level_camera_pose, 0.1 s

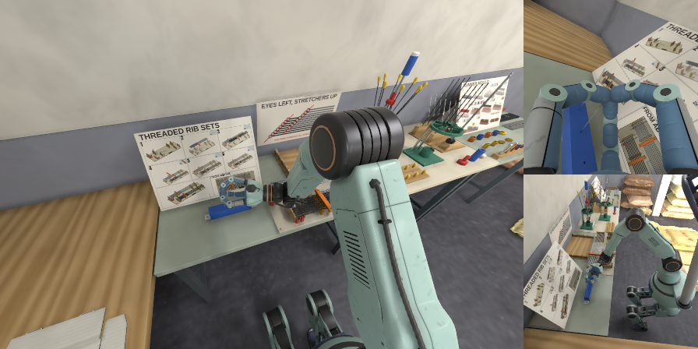R -144 472 385, -100 0 3, 3 -1 100, 0, tips 0 -7 133, 7 3 133, -6 3 133. Base. Head -18 45. Camera 586, 0 71 71, 100 0 0
R464618346400500503503499600000t500500500i500500500m500500500 B500500500 E500500

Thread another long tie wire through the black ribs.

R465616346t500504498i494498496m506497496
